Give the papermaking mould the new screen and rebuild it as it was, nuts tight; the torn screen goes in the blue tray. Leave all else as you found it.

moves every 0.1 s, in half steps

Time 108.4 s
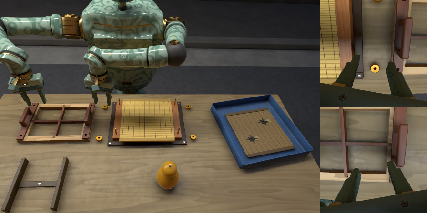C549 R379676401505599486404501471049e329626465 L448676404498599486401500516049e519615416

R456506490496524500500 L444508494495480502500
R462504493497522501500 L448508495495482502500
R467504495497520501500 L452506495497482501500
R476504496498514499500 L463506495497486501500
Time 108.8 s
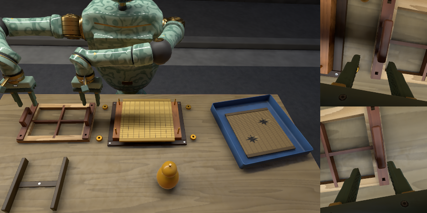C549 R369678399502599483401500490049e328629469 L434679402501599483400501499049e505615418

R486502498500508500500 L475504498497490501500
R494500500499506502500 L487500499499494502500
hold
L500500500
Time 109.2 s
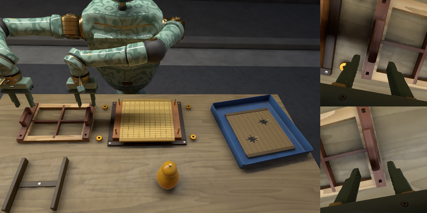C549 R366678398501598483400500495049e328629470 L431679402501598483400500494049e501615419

hold
R500498500
R501502498 L500502500
R502508496 L502506496
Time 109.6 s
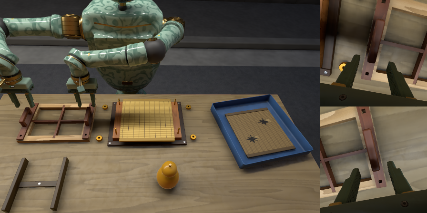C549 R367679398501598483400500495049e328629469 L431680402501598482400500494049e501616419

R500516494 L500516494
R500526494 L501528492
R500534494 L500536494
R500540496 L500540496
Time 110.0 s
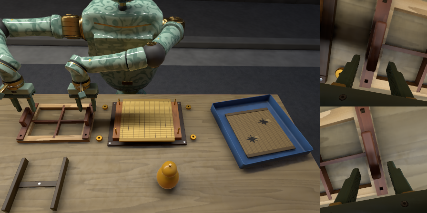C549 R367685396501599483400500495049e328629468 L431686400501598483400500494049e501619419

R500542500 L499542497
R502542501 L500542500
R502536501 L502538501
R499528502 L502530501
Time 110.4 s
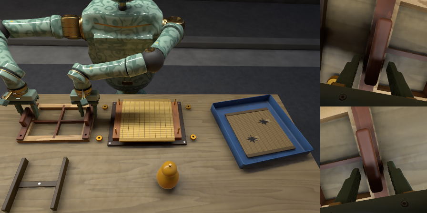C549 R367693396501598483400500495049e328631467 L431695400501598483400500494049e500625418

R499520502 L500520500
R500512500 L499512502
hold
R502500501 L502500501
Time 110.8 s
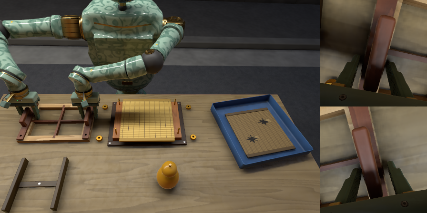C549 R367697396501598483400500495049e328631467 L431698400501598483400500494049e500627418

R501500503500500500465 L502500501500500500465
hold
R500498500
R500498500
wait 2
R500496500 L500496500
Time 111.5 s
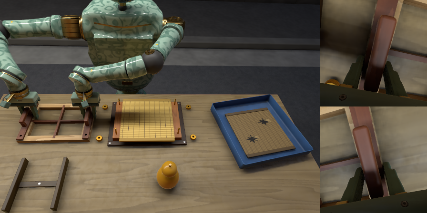C549 R367697396501598483400500495035e328631467 L431698400501598483400500494035e500627418

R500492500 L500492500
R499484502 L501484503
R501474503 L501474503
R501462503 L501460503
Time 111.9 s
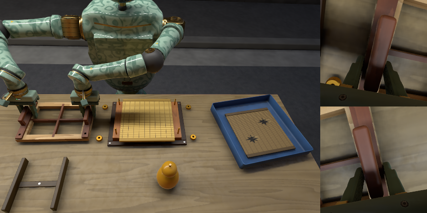C549 R367695396501599483400500495035e328631467 L431696400501598483400500494035e500625418

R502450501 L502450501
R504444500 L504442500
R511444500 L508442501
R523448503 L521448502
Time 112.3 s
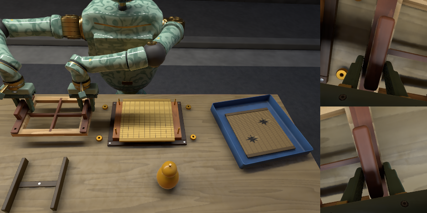C549 R368683396500599483400499495035e328629467 L432683400501598482400500494036e502618419

R535456504 L532458502
R553470503 L549470503
R568480503 L563480505
R580488506 L574486505
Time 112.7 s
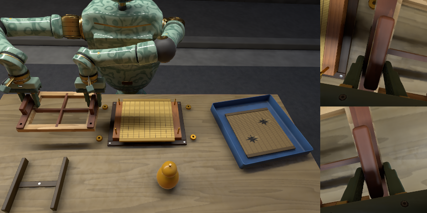C549 R378676397500598483400499495035e330624461 L442676400501598482400500494035e513612418

R586492506 L583490505e578496494
R595496506 L589494505
R600498505e541456435 L594498505
R599500507e547456435 L595498506501500498500
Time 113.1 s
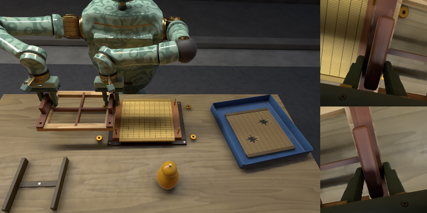C549 R395675398500599483400499495035e337616448 L459675401501598482400500495035e532611417

R601500508e557456433 L595498507
R601498508 L595500507
R599498507 L595500506
R600498505 L595498506
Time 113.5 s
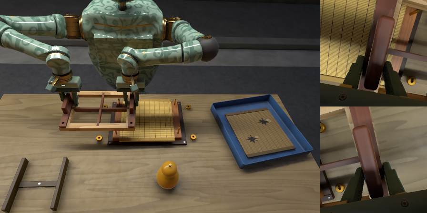C549 R418675399500599483400499496035e352607434 L483675402501598482400500495035e553612422

R599498507 L595498506
R599498507 L595498506
R599498507 L595500506500500500500
R595500506 L594500505
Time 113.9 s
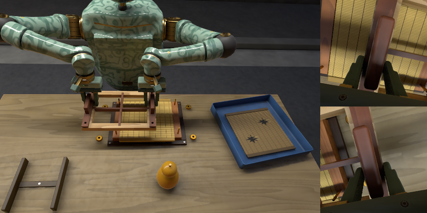C549 R439675400499599483400499496035e371601422 L504675403501598482400500496035e572614433

R591500506499498497500 L587500504
R578500505 L576500504
R566500504 L563502505
R550502504 L549504503
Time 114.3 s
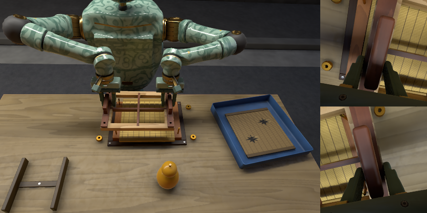C549 R457675401499599483400499497035e388599417 L521675404501598482400500496035e586618445

R538504503 L538506503
R528504501 L528506501
R522504500 L520504500
R513502499 L513502501
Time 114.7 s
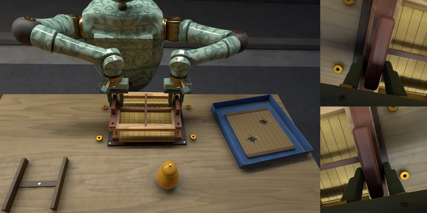C549 R463677402500599483400499497035e395599415 L528677404501598482400500496035e590621450

R506498500 L506500500
R504498502 L502500501
hold
hold
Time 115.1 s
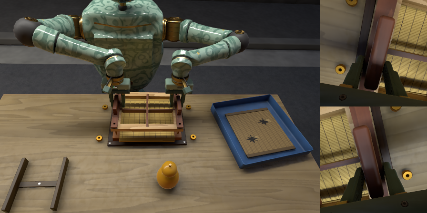C549 R465677402500599483400499497035e396599415 L529677404501598482400501496035e591621451

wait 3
R499498497
L498502499
R499502497 L497506501
R500504500 L499508502
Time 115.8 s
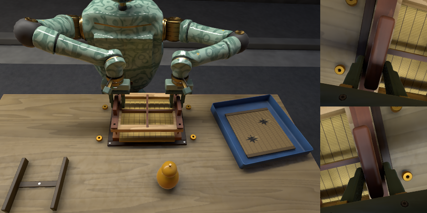C549 R465678401500599483400499496035e396600415 L529678404501598482400500495035e590621451

R500504500 L499506502
R500502500 L499504502
hold
hold
R500498500
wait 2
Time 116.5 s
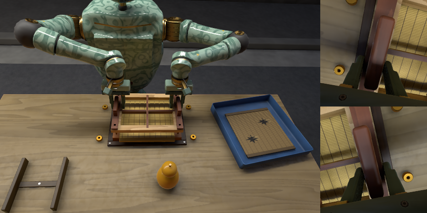C549 R465679401500599483400499496035e396600415 L529679404501598482400500495035e591622451

R499500502 L500502500
R499502502 L499504502
R500504500 L499506502
R500506500 L500508500
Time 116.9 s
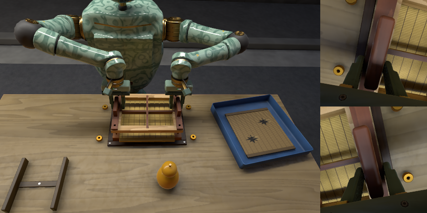C549 R464679401500599483400499496035e396601414 L529679404501598482400500495035e591622450

R500508500 L500510500
R501508503 L499510502
R499506502 L499508502
R500502500
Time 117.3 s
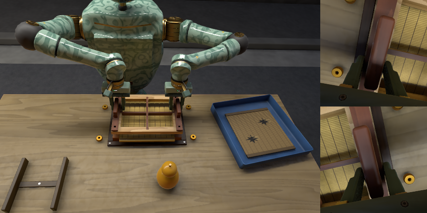C549 R464682401500599483400499496035e396602414 L529682404501598482400500495035e591623450

R500500500
hold
hold
R501500503 L499502502
R501502503 L500504500
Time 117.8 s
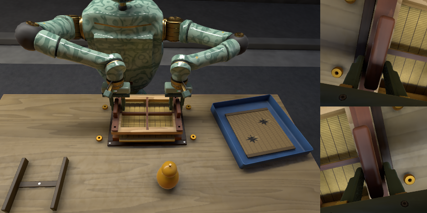C549 R464682401500599483400499496035e396602414 L529682404501598482400500495035e591624450

R500506500499498497500 L500508500
R500508500 L499510502
R499508502 L499508502
R501504503 L500506500
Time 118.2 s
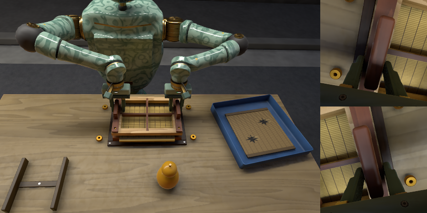C549 R464684401500599483400499496035e396604413 L529684404501598482400500495035e591624450

hold
hold
R500498500
hold
hold
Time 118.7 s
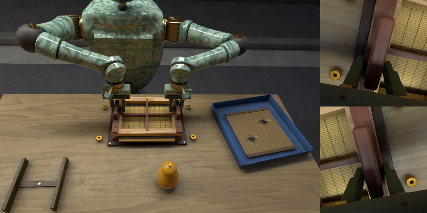C549 R464685401500599483400499496035e396604413 L529685404501598482400500495035e591625450

hold
R501500503 L501502503
R501504503 L501506503
R500506500 L499508502
R500510500 L500510500
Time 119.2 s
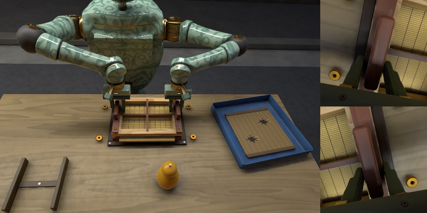C549 R464686401500599483400499495035e397605413 L529686404501598482400500495035e591625450

R500512500 L500512500
R499510502 L499510502
R499506502 L499508502
hold
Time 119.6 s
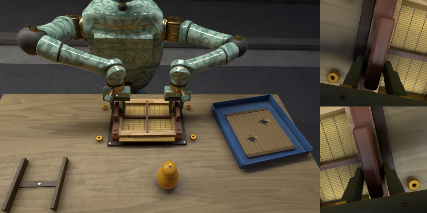C549 R464688401501599483400500496035e397606412 L529688404502598482400501495035e591626449

hold
R500500500500500500514 L500502500502500501514
hold
hold
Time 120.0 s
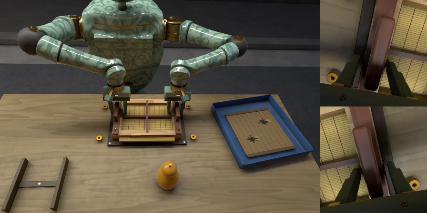C549 R464688401501599483400500496049e397606412 L529688404501598483400501495049e590627449

hold
hold
hold
R500498500
R500496500 L499496502
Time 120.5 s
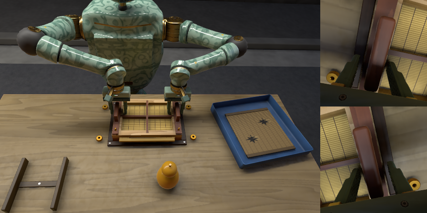C549 R464688401501599483400500496049e397606412 L529688404501599483400500495049e590627449

R500490500 L499490502
R499480502 L499478502
R498468504 L501468503
R500458504 L500458504
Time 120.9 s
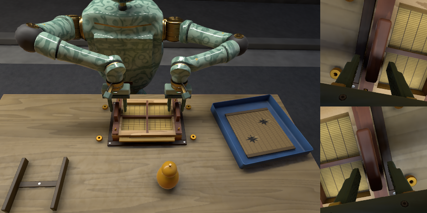C549 R464683401501599483400500496049e396604413 L529683404501599483400500495049e591625450

R500450506 L500450506
R499446508 L499446508
R500448511 L499448508
R499460508 L500460506
